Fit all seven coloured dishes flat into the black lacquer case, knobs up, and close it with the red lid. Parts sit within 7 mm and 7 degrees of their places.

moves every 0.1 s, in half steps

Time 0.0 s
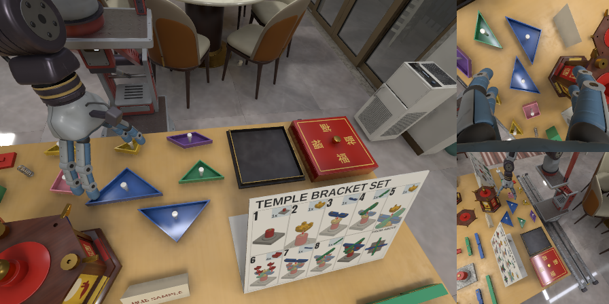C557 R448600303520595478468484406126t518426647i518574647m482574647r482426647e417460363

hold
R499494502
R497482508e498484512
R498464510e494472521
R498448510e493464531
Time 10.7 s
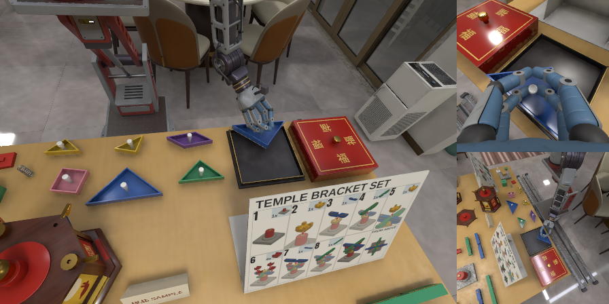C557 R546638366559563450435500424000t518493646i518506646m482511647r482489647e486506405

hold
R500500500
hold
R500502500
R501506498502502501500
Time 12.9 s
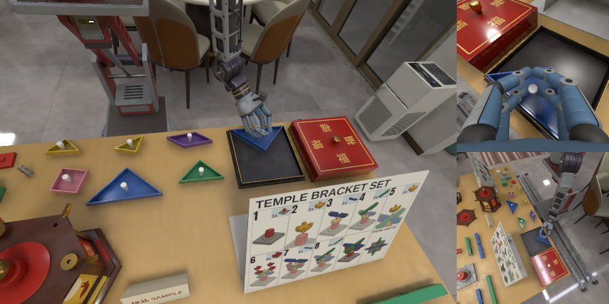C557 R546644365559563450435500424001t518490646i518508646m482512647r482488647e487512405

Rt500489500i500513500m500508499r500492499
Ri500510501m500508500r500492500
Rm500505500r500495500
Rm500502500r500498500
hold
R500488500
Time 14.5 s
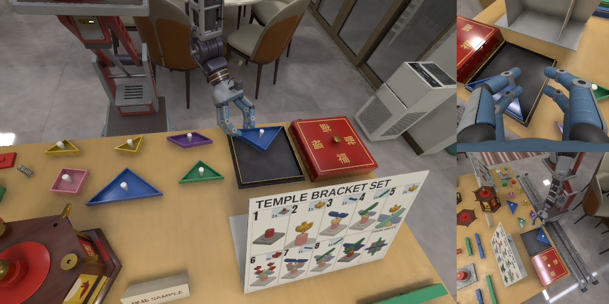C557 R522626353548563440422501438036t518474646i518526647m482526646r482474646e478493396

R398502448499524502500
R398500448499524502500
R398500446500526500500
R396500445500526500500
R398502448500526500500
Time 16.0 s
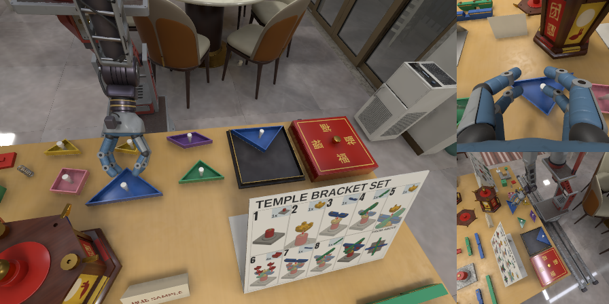C557 R443631313505564423400500494036t518474646i518526647m482526646r482474646e445497354

R468532484
hold
hold
hold
hold
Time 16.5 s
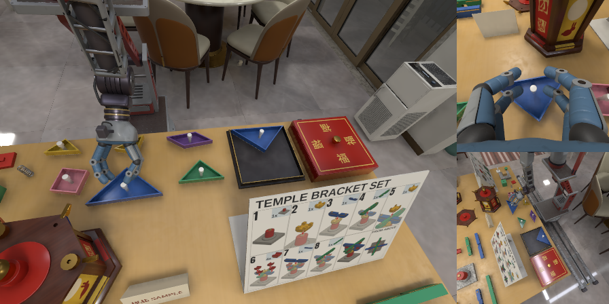C557 R438635311503564423400500497036t518474646i518526647m482526646r482474646e443501351

R499512496t500501500i500498500m500499500r500501500
R499526491t500504500i500496500m500496500r500504500
R500536489t500503500i500494499m500495499r500505499
R502536490t500500501i500499500m500499500r500501500
R501532492t500500501i500499500m500500501r500501500
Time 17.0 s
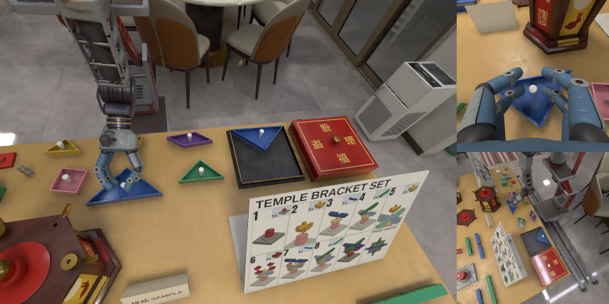C557 R438642309502564423400500497030t518476647i518522646m482522646r482478646e443507349

R500526494t500504499i500494499m500495499r500505499
R501520498t500502499i500499500m500499500r500500501
R501514498t500501500i500501500
Rr500498501
hold
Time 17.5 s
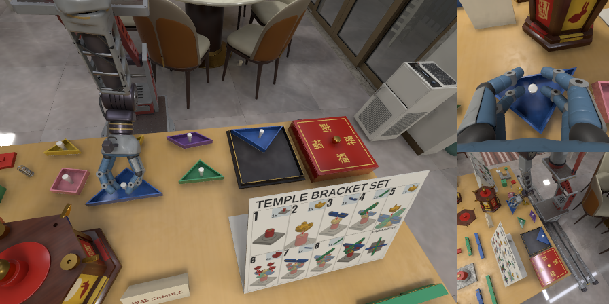C557 R438646308503564423400500497027t518478647i518522646m482521646r482478647e443512348

hold
Rt500504500i500497500m500497500r500504500
Rt500505500i500495500m500496500r500506500
Rt500505500m500496500
Rt500505500i500495500m500496500r500506500
Rt500505500i500495500m500496500r500506500
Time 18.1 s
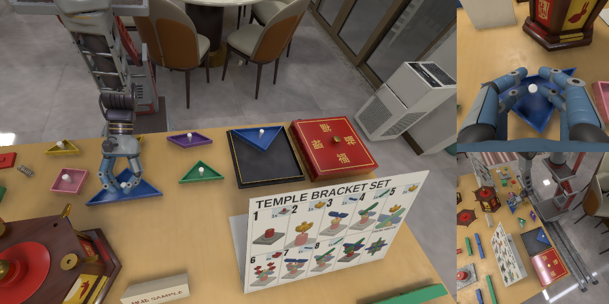C557 R438646308503564423400500497015t518485647i518516646m482517646r482485647e443511348

Rt500505500i500495500m500496500r500506500
Rt500505500i500495500m500496500r500506500
Rt500505500i500495500m500496500r500503499
Rt500505500i500495500m500496500r500501499
Rt500505500i500495500m500501500
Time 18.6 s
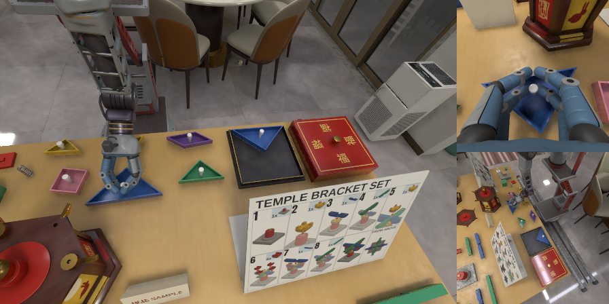C557 R438646308503564423400500497000t518493647i518509647m482513647r482488647e443511348

Ri500495500m500501500
Rt500502499i500498499m500496499r500504499
Rt500504497i500494497m500491497r500508497
Rt500503498i500496498m500493498r500506498
Ri500496498r500506498
R500498500
R500490500
R500476500
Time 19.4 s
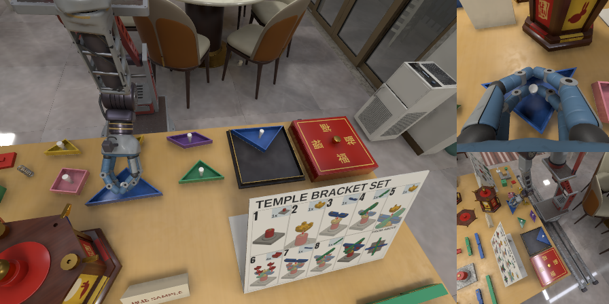C557 R438646308503564423400500497000t518494646i518507646m482512647r482489647e443511348

R500458500
R504446501
R511434504500496500500
R523430508500492500500
R538440514500486500500
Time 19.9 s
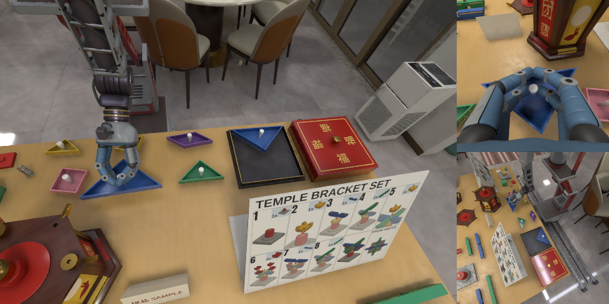C557 R441632309505564423400500494000t518494646i518507646m482512647r482489647e442497352

R555456520500482500500
R572474524500476500500
R587486530500472500500
R598496534500466500500t500502499
R606498536500464500500
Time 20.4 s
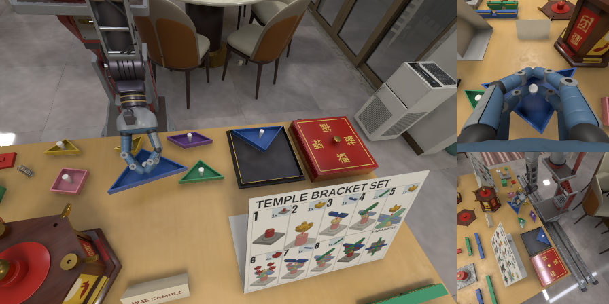C557 R460625316521564426404500473000t518494646i518507646m482512647r482489647e449491360

R608500537500460500500
R610500538500460500500
R608498537500458500500
R606498536501458498500
R604498536501458498500
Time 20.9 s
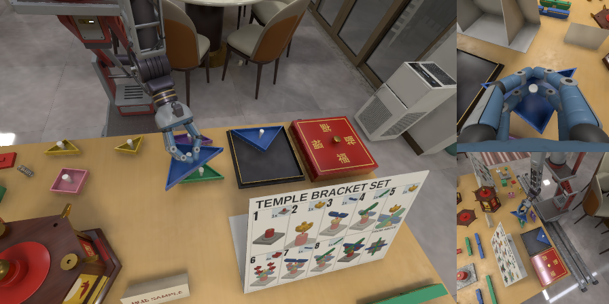C557 R488625325544564437418500442000t518494646i518507646m482512647r482489647e458491367

R604500536500458500500
R604498536500458500500
R603498533501458498500
R604500536501458498500
R604500536500458500500
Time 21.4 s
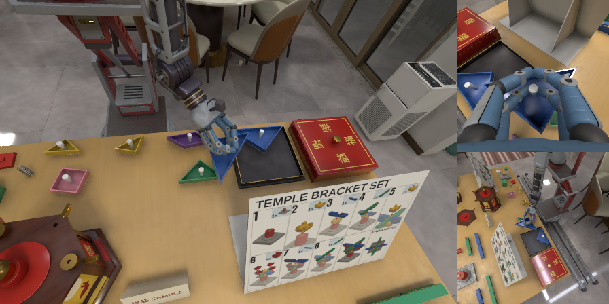C557 R512625333562564454441500419000t518494646i518507646m482512647r482489647e463492372

R606498536500458500500
R609498535500460500500
R610498536500460500500
R610498538500460500500
R604498536500464500500
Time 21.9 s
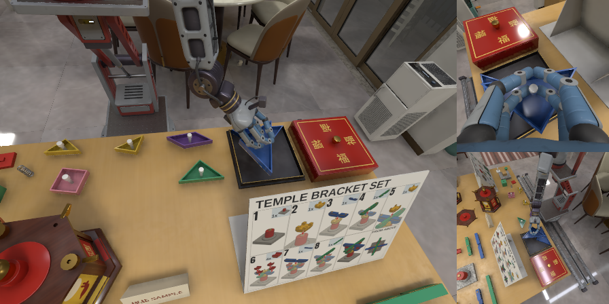C557 R543625344575564481476499403000t518494646i518507646m482512647r482489647e469497377

R598500534503468499500
R586504527503472499500
R573510522500478500500
R555526520500484500500i500497499
R541538515500488500500
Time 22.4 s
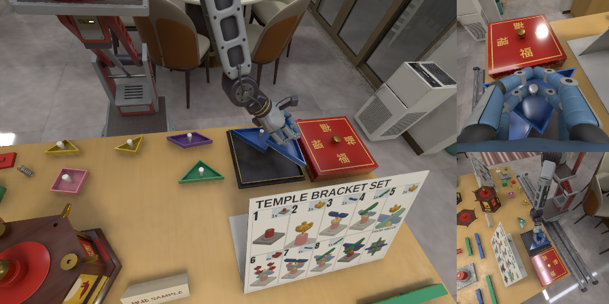C557 R563628352577564498498500400000t518494646i518507646m482512647r482489647e474507380

R523546506
R511542504
R501526503i500497498
R500510500
hold
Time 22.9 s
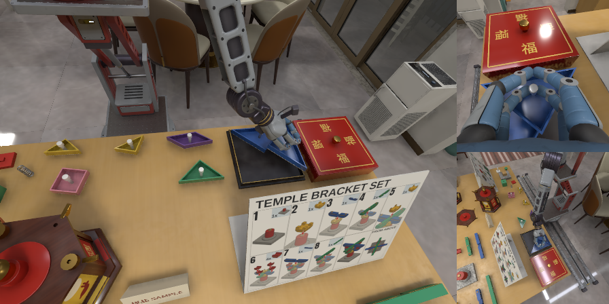C557 R567636353577564501501500400000t518494646i518507646m482512647r482489647e476516380

hold
hold
hold
Rt500503499i500496499
hold
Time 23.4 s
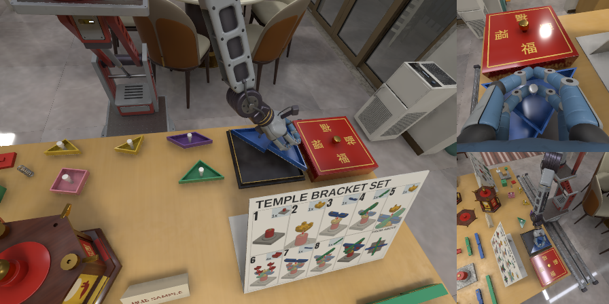C557 R567636353577564501501500400000t518495646i518508646m482512647r482489647e476516380

hold
R500500500501500498500
R498506499501500496500
R498510499t500502499
R499512502
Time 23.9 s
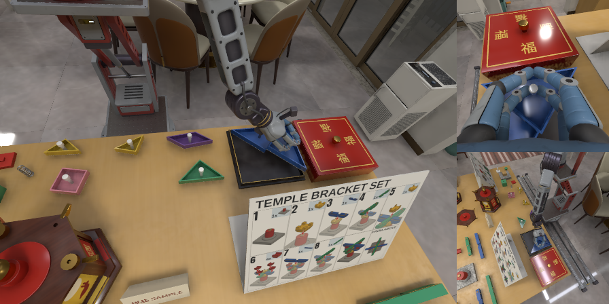C557 R566637352578563501501501400000t518495646i518508646m482512647r482489647e476517380

R499510502501498498500
R500512500
R499512497
R500510500
R499510502
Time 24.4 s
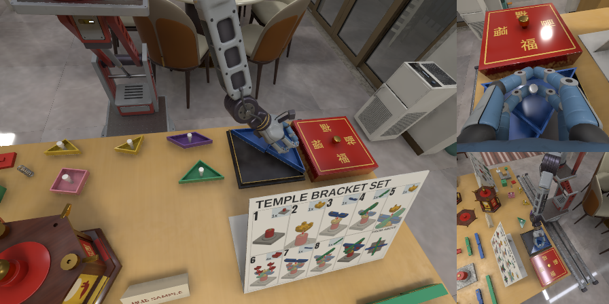C557 R567640353579562502501501400000t518494646i518507646m482512647r482489647e476521379

R500510500
R500512500
R500512500
R500510500
R500506500
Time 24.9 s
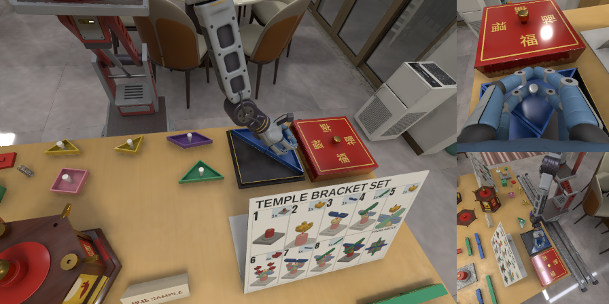C557 R567643353579562502501501400000t518494646i518507646m482512647r482489647e476523379

R500504500
hold
hold
hold
Rt500501499i500498499m500496498r500504498
Rt500494500i500504500m500500499r500499499
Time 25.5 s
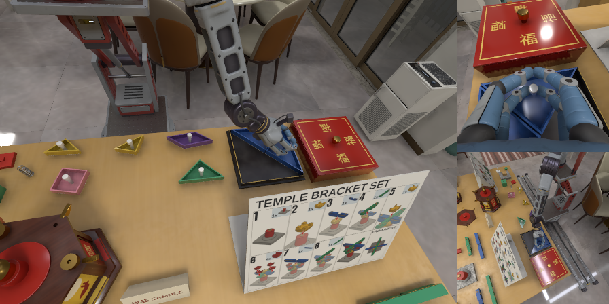C557 R567644353579562502501501400000t518494646i518507646m482512647r482489647e476524379

R500500500t500488500i500510500m500505499r500493499
Rt500488501i500511501m500507500r500492500
Rm500507500r500492500
Rm500504500r500496500
Ri500502500m500501500
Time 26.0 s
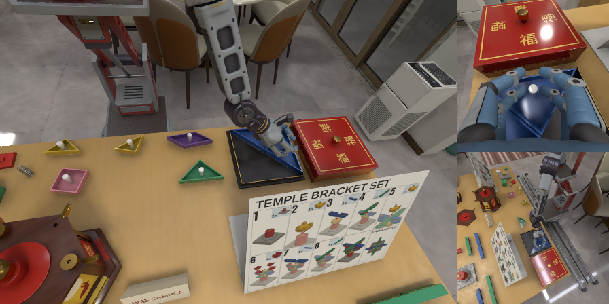C557 R567644353579562502501501400021t518481647i518519647m482520646r482480646e476524379

hold
R500488500
R500464500
R496440499500508500500
R491428497500522500500
R477434494502534501500
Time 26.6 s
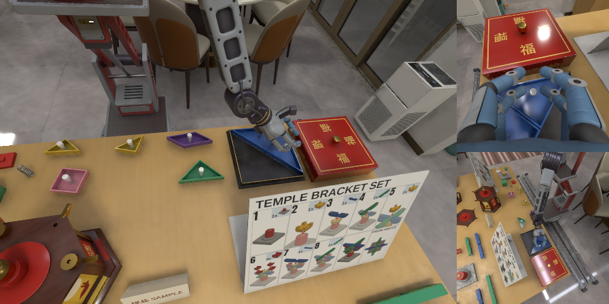C557 R566634352579562497495501400022t518481647i518519647m482519646r482480646e476513381

R462448488501538503500
R449468483499540502500
R445484482500540500500
R443496481500542500500
R444500480499542502500
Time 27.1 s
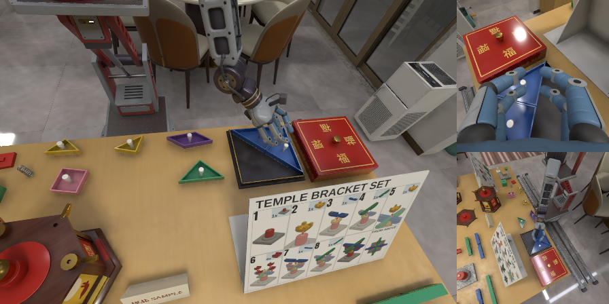C557 R554626348573562471462502408022t518481647i518519647m482519646r482480646e476500386

R445500482499542502500
R447500481500540500500
R449502483500540500500
R449502483499542502500
R449500483499542502500
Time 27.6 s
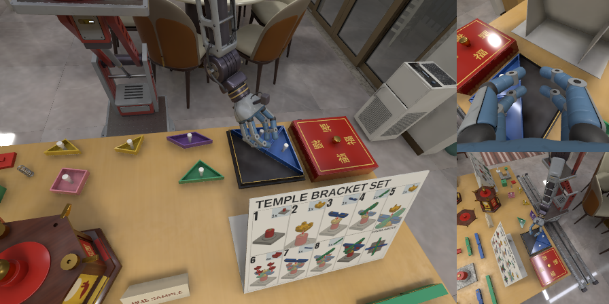C557 R539626343558563448432501426022t518481647i518519647m482519646r482480646e477497390

R451500482500542500500
R449500482500542500500
R449500482499542502500
R449498482499542502500
R451500482500540500500
